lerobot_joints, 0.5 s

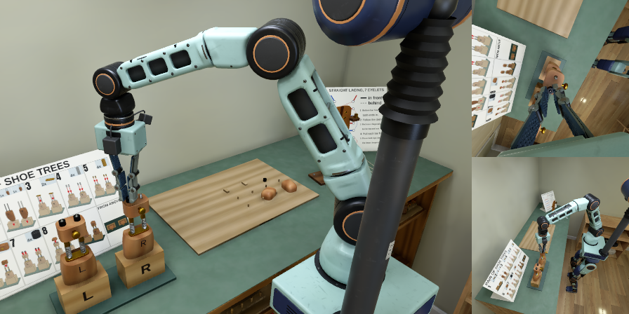R joints -38 27 -3 84 2 68 87, 464 310 290, 0 0 -100, -79 -61 0, 14. Torso joints 439. Base. Camera -309 594 811, 69 -55 -47, -61 -79 3
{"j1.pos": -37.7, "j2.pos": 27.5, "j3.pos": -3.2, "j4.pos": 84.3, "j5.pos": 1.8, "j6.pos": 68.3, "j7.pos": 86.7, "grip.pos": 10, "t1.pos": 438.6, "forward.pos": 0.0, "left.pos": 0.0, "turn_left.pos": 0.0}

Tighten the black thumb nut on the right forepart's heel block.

{"j1.pos": -46.3, "j2.pos": 28.3, "j3.pos": -15.6, "j4.pos": 84.2, "j5.pos": 8.4, "j6.pos": 68.8, "j7.pos": 145.7, "grip.pos": 9, "t1.pos": 438.5, "forward.pos": 0.0, "left.pos": 0.0, "turn_left.pos": 0.0}
